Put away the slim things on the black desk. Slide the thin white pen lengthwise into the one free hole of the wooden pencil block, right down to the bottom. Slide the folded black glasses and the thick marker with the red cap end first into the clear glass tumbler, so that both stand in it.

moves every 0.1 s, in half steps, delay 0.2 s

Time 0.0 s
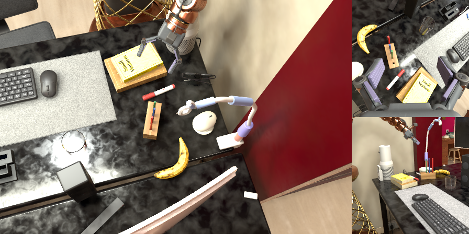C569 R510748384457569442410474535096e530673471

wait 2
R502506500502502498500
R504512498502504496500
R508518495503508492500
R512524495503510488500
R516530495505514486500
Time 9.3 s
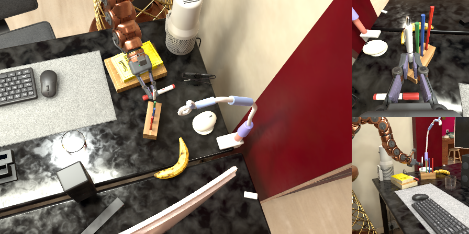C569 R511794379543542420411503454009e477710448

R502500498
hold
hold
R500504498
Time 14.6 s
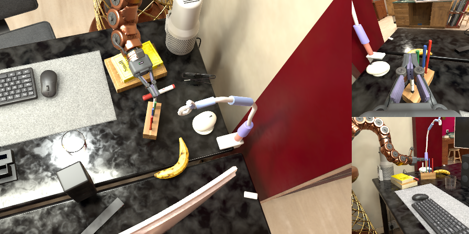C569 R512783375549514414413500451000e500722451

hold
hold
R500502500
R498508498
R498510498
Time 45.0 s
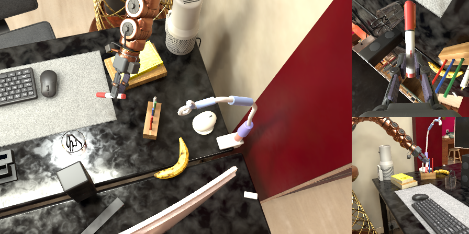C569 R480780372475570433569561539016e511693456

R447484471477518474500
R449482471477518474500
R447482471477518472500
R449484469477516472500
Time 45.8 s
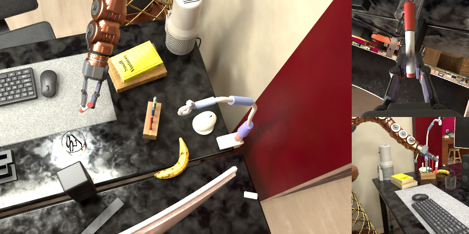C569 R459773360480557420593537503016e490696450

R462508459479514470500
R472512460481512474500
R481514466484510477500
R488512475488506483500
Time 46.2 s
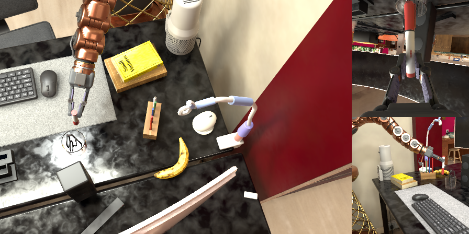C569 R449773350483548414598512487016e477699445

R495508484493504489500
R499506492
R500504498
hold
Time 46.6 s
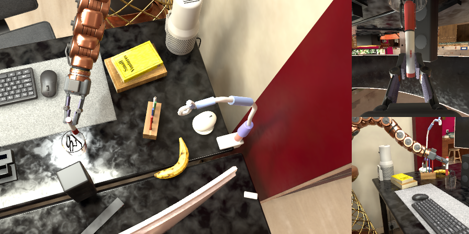C569 R447775346484544412598500482016e471704441

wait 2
R500510500
R500522500
R500536500
R500544498
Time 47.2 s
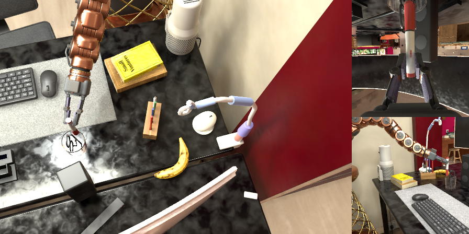C569 R447776346484544412598500482016e471705441

R500550498
R500550500
R500550500
R500548498
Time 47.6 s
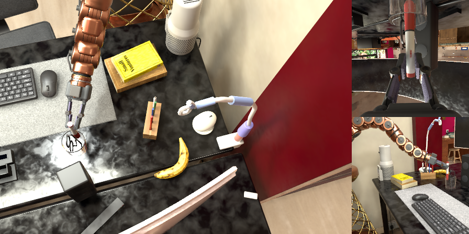C569 R447785345484544412598500482016e470712439

R500542498
R500530500
R500520500
R500512500
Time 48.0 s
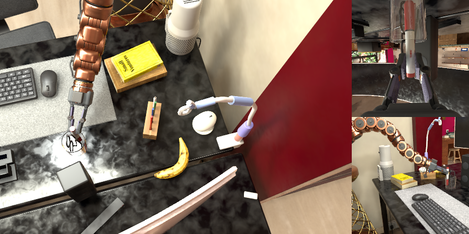C569 R447795345484544412598500482016e469720436

hold
hold
hold
R500500500500500500517
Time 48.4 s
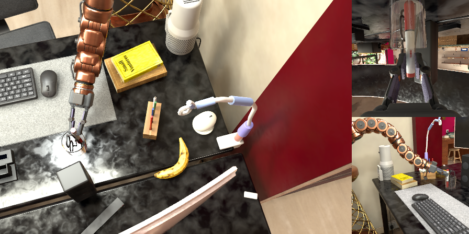C569 R447798345484544412598500482016e469723436

hold
hold
hold
hold
hold
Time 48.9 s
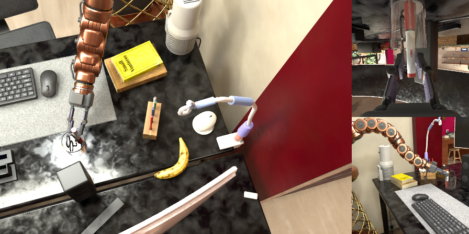C569 R447798345484544412598500482027e469723436

hold
hold
R500498504
R503494510
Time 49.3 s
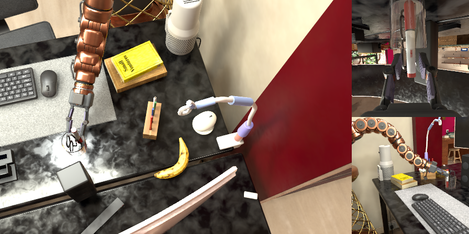C569 R447798345484544412598500482033e469723436

R504488522
R507480535
R508468547e533464529
R511454551e535454533
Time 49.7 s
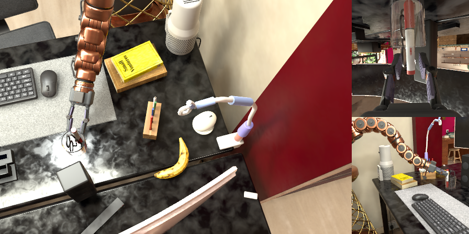C569 R447797346484544412598500482033e470721437

R509452555500500500532e534446537
R509442555
R512452559502500500540
R513446555500500500540
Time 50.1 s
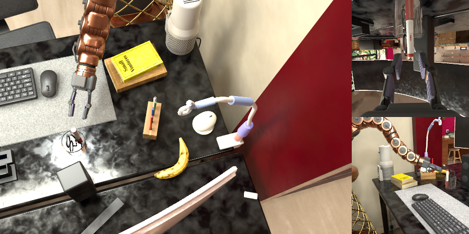C569 R449789356484543411598500482033e476711444

R510460547500500500536
R507468533
R502486520
R501492506
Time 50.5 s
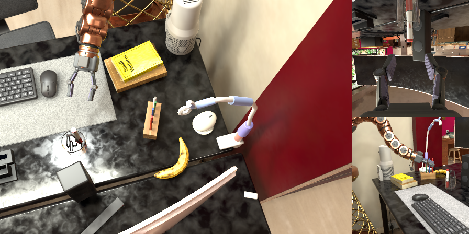C569 R451779369484544411598500483057e480700452

hold
hold
hold
hold
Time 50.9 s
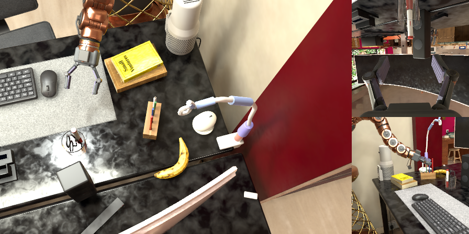C569 R451776372484544411598500483080e481698454

hold
hold
hold
hold
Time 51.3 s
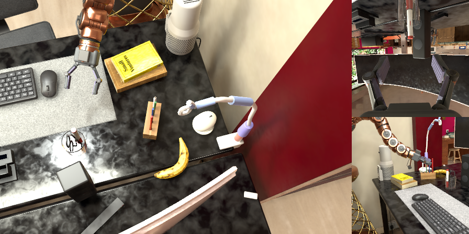C569 R451776372484544411598500483080e481698454

hold
hold
hold
hold
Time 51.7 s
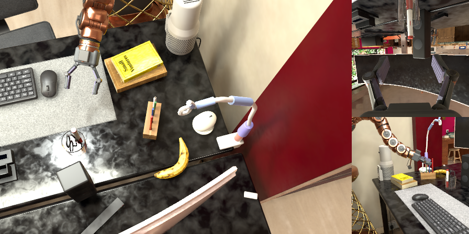C569 R451776372484544411598500483080e481698454

done
